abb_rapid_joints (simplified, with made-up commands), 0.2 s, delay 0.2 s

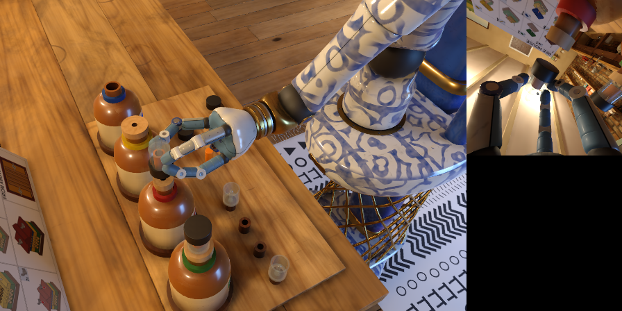R joints -52 30 -47 144 5 -75 -69, 594 57 256, 100 7 0, -7 100 1, 25, tips 0 -36 148, 10 7 148, -10 8 147. Torso joints 523. Base. Camera 718 446 744, -34 -55 -76, -88 47 5
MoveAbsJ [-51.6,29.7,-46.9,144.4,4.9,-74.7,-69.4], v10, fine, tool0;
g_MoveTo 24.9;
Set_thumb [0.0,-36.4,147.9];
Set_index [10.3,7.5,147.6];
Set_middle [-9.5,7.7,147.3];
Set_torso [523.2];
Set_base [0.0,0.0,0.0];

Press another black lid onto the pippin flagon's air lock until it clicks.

MoveAbsJ [-55.4,30.6,-51.4,144.3,4.5,-73.7,-80.6], v100, fine, tool0;
g_MoveTo 9.9;
Set_thumb [0.0,-24.4,144.7];
Set_index [9.2,0.7,146.0];
Set_middle [-7.4,0.3,145.2];
